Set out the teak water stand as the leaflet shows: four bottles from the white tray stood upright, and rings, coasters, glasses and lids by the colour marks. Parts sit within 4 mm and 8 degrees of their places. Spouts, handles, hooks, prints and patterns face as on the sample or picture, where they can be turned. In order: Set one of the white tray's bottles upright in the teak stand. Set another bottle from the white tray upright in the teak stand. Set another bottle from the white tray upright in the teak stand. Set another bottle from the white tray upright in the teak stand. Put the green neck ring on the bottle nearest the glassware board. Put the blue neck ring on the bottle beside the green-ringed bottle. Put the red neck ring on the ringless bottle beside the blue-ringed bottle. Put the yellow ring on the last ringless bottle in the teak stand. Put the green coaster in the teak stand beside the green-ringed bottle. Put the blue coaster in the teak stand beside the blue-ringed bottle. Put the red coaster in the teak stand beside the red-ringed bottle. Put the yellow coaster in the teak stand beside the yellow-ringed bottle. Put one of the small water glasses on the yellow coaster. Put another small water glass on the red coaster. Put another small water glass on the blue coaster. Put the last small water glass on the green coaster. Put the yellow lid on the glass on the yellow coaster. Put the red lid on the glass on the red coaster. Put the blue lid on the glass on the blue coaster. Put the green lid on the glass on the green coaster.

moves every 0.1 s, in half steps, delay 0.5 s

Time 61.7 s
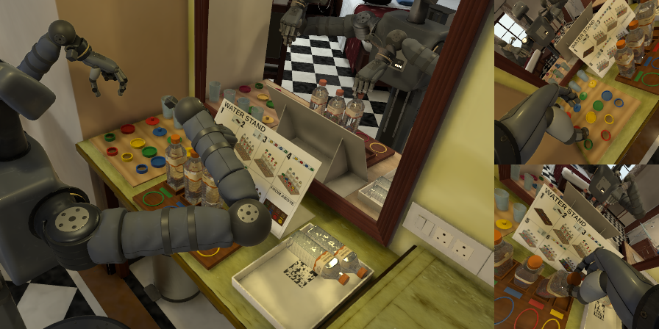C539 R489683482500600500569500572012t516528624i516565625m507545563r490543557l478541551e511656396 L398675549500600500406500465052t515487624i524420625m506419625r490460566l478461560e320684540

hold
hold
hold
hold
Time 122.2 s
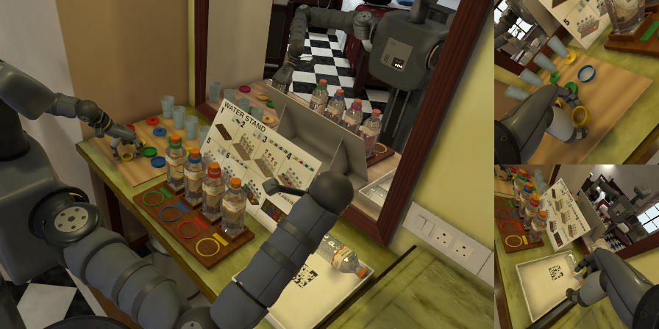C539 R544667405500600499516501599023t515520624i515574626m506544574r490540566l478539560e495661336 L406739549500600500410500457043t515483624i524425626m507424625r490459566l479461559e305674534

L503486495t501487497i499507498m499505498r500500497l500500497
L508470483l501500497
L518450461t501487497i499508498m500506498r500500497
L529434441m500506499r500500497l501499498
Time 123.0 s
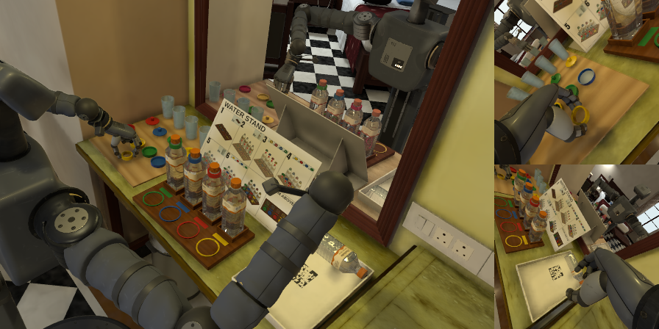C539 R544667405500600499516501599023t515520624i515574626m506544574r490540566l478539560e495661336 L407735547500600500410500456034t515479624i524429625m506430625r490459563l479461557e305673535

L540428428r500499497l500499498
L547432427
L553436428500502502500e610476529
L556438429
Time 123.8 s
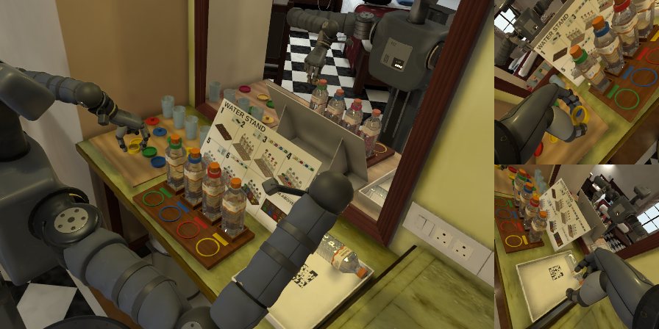C539 R544667405500600499516501599023t515520624i515574626m506544574r490540566l478539560e495661336 L424704516500600500410500457034t515479624i524430625m506430625r490459557l479460552e329671545

L578460435e615462467
L580464435e607462458
L583470438e598464452
L589476441
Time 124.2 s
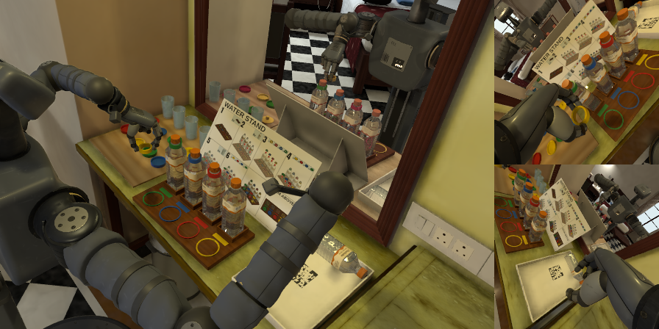C539 R544667405500600499516501599023t515520624i515574626m506544574r490540566l478539560e495661336 L437692502499600500410500457034t515479624i524430625m506430625r490458556l478459551e356665547

L593484447
L596490452
L599500456
L600508461
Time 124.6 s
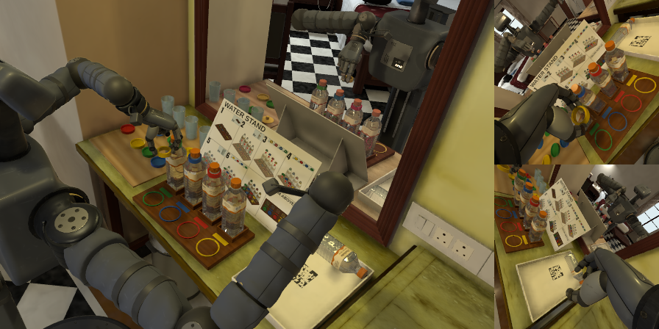C539 R544667405500600499516501599023t515520624i515574626m506544574r490540566l478539560e495661336 L454684488499600500410499457034t515479624i524430625m506430625r490458556l478459551e382657540

L601514465e557484436
L598516469e545460435
L584514475e533454440
L564510481e525462448
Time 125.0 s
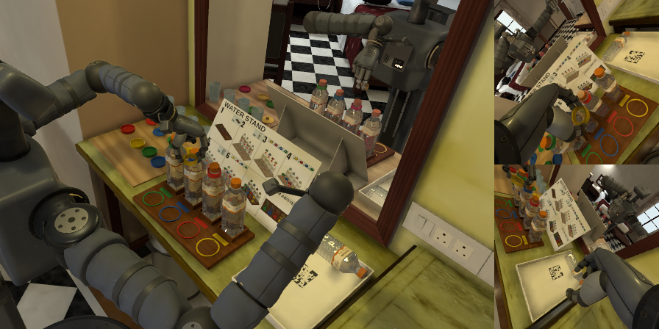C539 R544667405500600499516501599023t515520624i515574626m506544574r490540566l478539560e495661336 L475680476499600500410499457034t515479624i524430625m506430625r490458556l478459551e401652528

L540506489e514478466
L519502497
L508500502
hold
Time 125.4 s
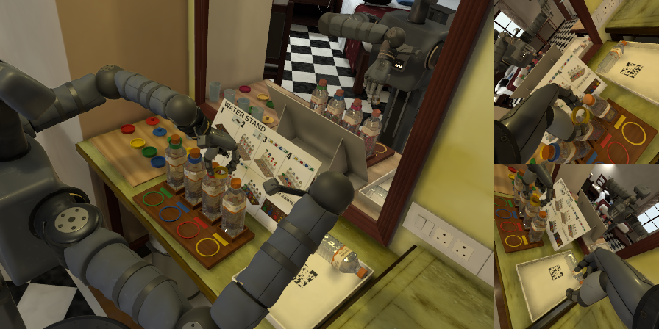C539 R544667405500600499516501599023t515520624i515574626m506544574r490540566l478539560e495661336 L496684468498600500410499457034t515479624i524430625m506430625r490458556l478459551e414648514

hold
hold
L501512502
L503522505
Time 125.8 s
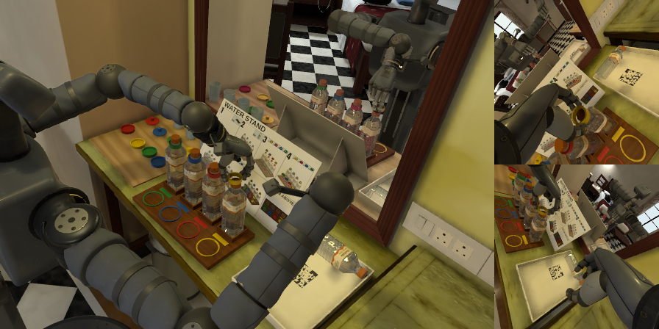C539 R544667405500600500516501599023t515520624i515574626m506544574r490540566l478539560e495661336 L504685466499600500410499457034t515479624i524430625m506430625r490458556l478459551e418642505

L501532504
L500534502
L500532502
L500524502t500490498i499506499m500504498r500499500
L500516500t500497500i500502500m500501500
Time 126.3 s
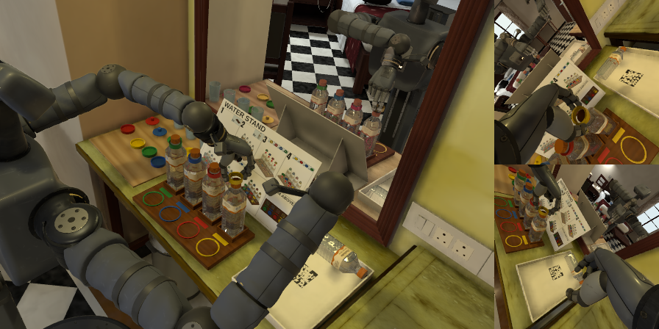C539 R544667405500600500516500599023t515520624i515574626m506544574r490540566l478539560e495661336 L504686466499600500410500457034t515479624i524430625m506430625r490458556l478459551e418643505

L500508500t500501500i500499500m500499500r500501500
Lt500502500i500498500m500498500r500501500
Lt500503500i500496500m500497500
Lt500504500i500496500m500496500
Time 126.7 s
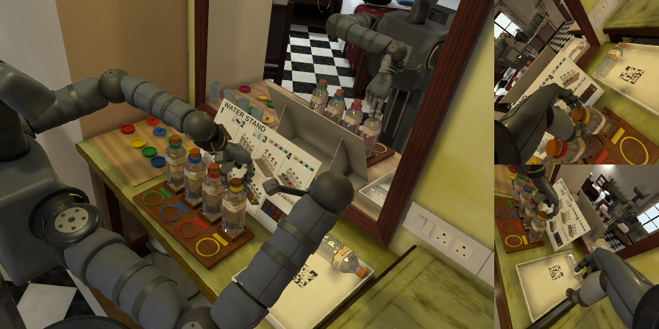C539 R544667405500600500516501599023t515520624i515574626m506544574r490540566l478539560e495661336 L505692467499600500410500457034t515479624i524430625m506430625r490458556l478459551e418647506

Li500495500m500494500r500500503l500500503
Lr500501503l500501503
Lr500501507l501502506
L500496500l500501503
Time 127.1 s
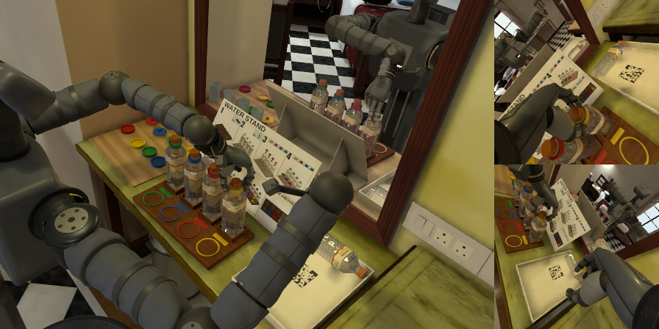C539 R544667405500600500516501599023t515520624i515574626m506544574r490540566l478539560e495661336 L505695467500600500410500457037t515481624i524428626m506429625r490458556l478459551e418648507

L500484500l500500503
L495468503i500499500m500499500r500500502l500500502
L479458518r500500502
L460458538t501502500i500498500m500498500r500500502e465472541
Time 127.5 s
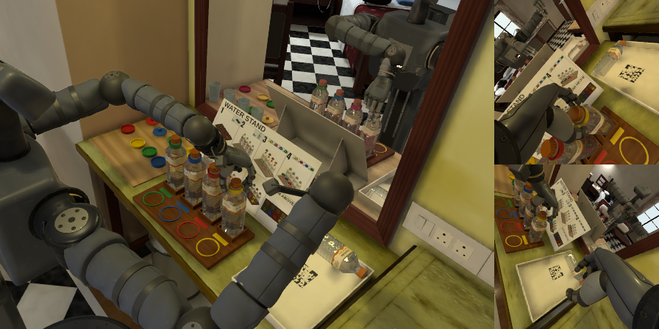C539 R544667405500600499516501599023t515520624i515574626m506544574r490540566l478539560e495661336 L505695467499600500410500457046t514484624i524423626m506423625r490459558l478459553e418648507

L441472557l501500501e447480563
L427486571t500503500i500497500m500498500e436492575
L420494575t500502500i500498500e425498578
L420494575t500503500i500497500m500498500l500500501e420500573
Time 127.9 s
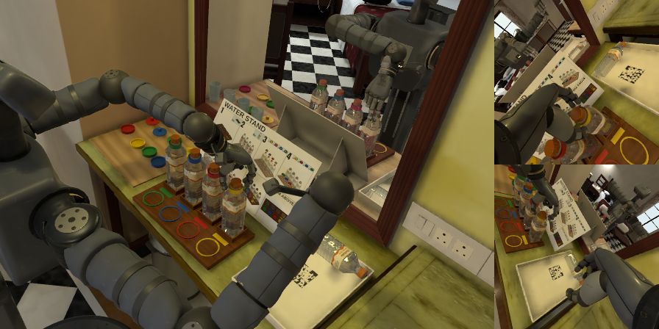C539 R544667405500600500516501599023t515520624i515574626m506544574r490540566l478539560e495661336 L505691467500600500410500457047t514485624i524422626m506422625r490460564l478460557e418647507

L424496576t500502500m500498500e418502566
L425496578t500502500i500498500m500497500
L425498580
L425500580t500503500i500498500m500497500
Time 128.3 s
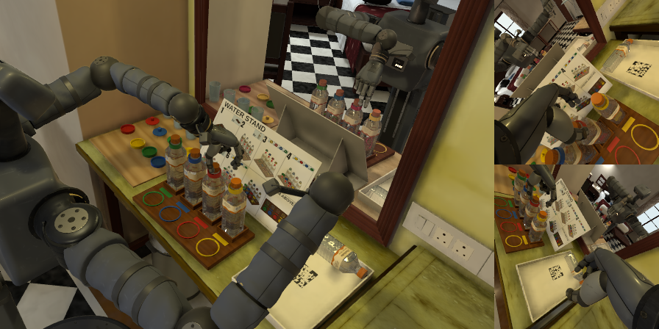C539 R544667405500600500516500599023t515520624i515574626m506544574r490540566l478539560e495661336 L493685478500600500410500457051t515486624i524420626m506420625r490460566l479461559e408643519

L427498581t500502500i500498500
L429500579t500503500i500497500m500498500e403512534
L431506580e403510526
L433514580t500502500i500498500m500498500
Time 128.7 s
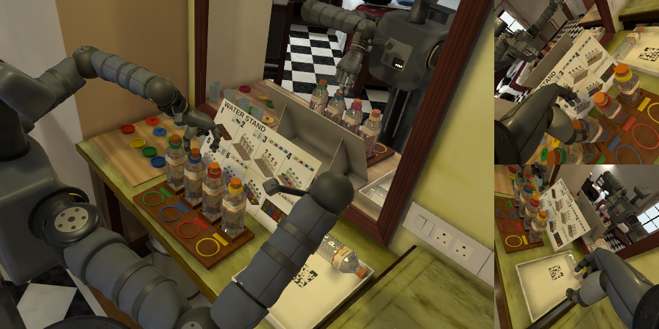C539 R544667405500600500516500599023t515520624i515574626m506544574r490540566l478539560e495661336 L476684495500600500410500457056t515489624i524417626m506417625r490460566l478461560e390643534

L433526578m500499500
L438540577m500499500
L443554573t500501500
L448566568
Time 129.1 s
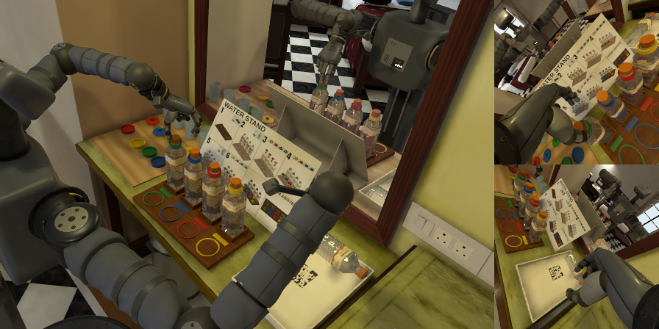C539 R544667405500600500516501599023t515520624i515574626m506544574r490540566l478539560e495661336 L460684512500600500410500457061t515491624i524415626m506415625r490460566l478461560e369647543

L454576563
L457582557e440534493
L459584556e449528491
L462584554e455526491
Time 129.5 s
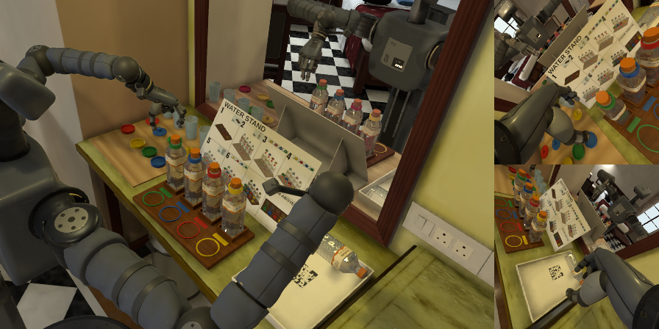C539 R544667405500600500516501599023t515520624i515574626m506544574r490540566l478539560e495661336 L446690529500600500410500457065t515493624i524413626m506413625r490460566l478461560e349653547

L462584554
L462580553
L469568544
L475552533
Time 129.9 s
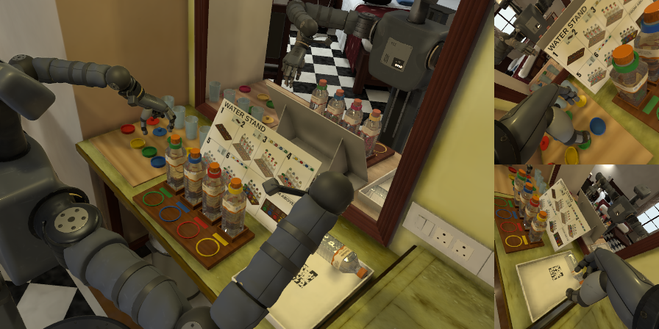C539 R544667405500600500516500599023t515520624i515574626m506544574r490540566l478539560e495661336 L436705543500600500410500457065t515494624i524413626m506413625r490460566l478461560e334661546

L485532519
L494514509
L497504503
hold
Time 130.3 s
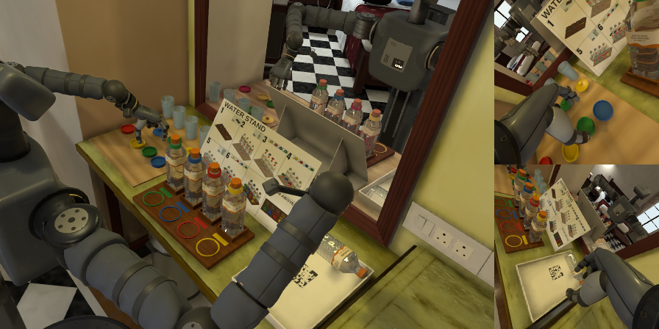C539 R544667405500600500516501599023t515520624i515574626m506544574r490540566l478539560e495661336 L427723554499600500410499457065t515494624i524413626m506413625r490460566l478461560e325667544

L500500500
hold
L500502500
L500514500
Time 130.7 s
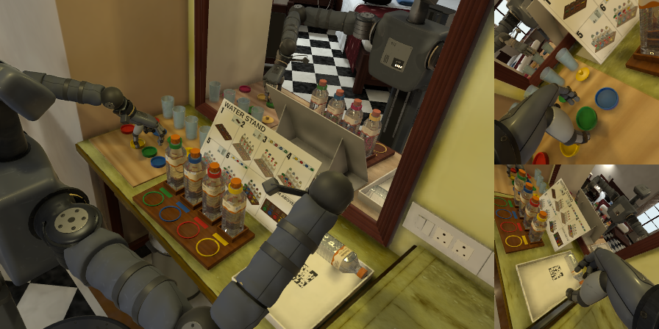C539 R544667405500600500516501599023t515520624i515574626m506544574r490540566l478539560e495661336 L424731559500600500410500457065t515494624i524413626m506413625r490460566l478461560e323670543

L500530500
L500534500
L500530500t500496500i500503500m500504500
L500520500t500490500i500510500m500505500
L500510500t500495500i500505500m500505500
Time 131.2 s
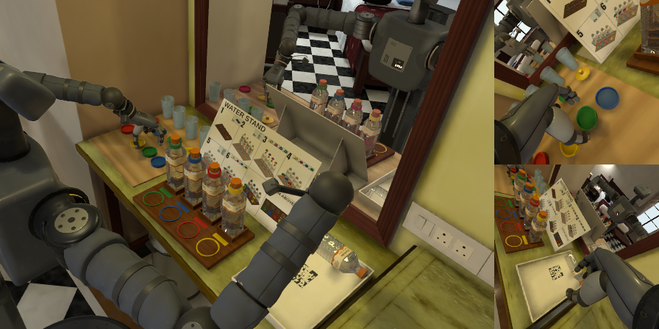C539 R544667405500600499516501599023t515520624i515574626m506544574r490540566l478539560e495661336 L424732560500600500410500457065t515494624i524413626m506413625r490460566l478461560e323670543

Lt500496500i500505500m500505500
Lt500502500i500500499m500505500
Lt500498500i500502500m500501500
Lt501492499i500504499m500501499r500500498l501500498
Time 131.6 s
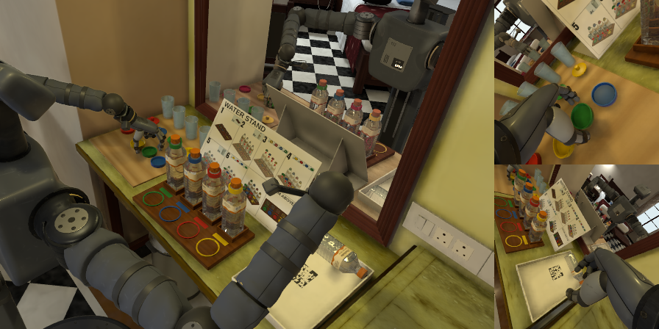C539 R544667405500600499516501599023t515520624i515574626m506544574r490540566l478539560e495661336 L424738560499600500410500457064t515493624i524414626m506414625r490460566l478461560e323672543

L499498498t501486498i499507499m500503499r500500497
L497486495l501500497
L495470488500502500500t500487498i499509499m500506499r500500497
L490456465500508500500r500500497l500500498
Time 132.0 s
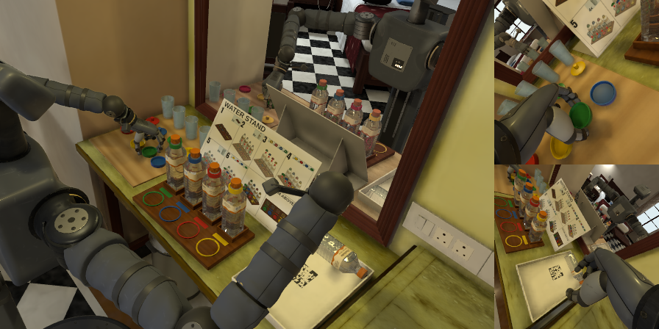C539 R544667405500600500516501599023t515520624i515574626m506544574r490540566l478539560e495661336 L424739560500600500410500457053t515488625i524420625m506420625r490460566l478461560e324673543

L484452438500512500500t501488499l500500498e477480492
L486464416500514500500r500500497l500500498e479484493
L491482403500514500500e491496496
L494494398500514500500r500499497l500499498e496502499
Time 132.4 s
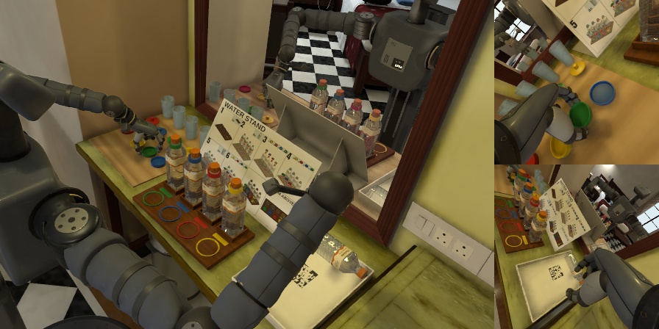C539 R544667405500600499516501599023t515520624i515574626m506544574r490540566l478539560e495661336 L423738559499600500410500457050t515485624i524420625m506420625r490460563l479461557e323672543

L497500396498514500500e508502502
L502500398498514501500
L509500397500514502500r500499498l500499498
L520500400500514500500
